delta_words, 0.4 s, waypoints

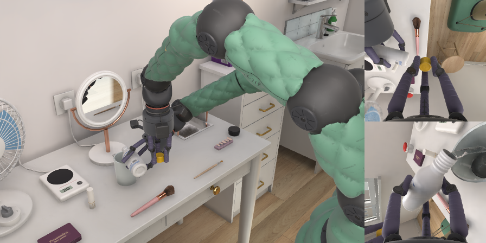R -157 668 920, -64 50 -58, -33 51 80, 60. L -64 590 858, 0 100 -1, 96 0 -27, 26. Camera 787, 0 48 87, 100 0 0

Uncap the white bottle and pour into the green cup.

R up 3 tipnear 3 tipright 1 close 6 L tipaway 0 close 7
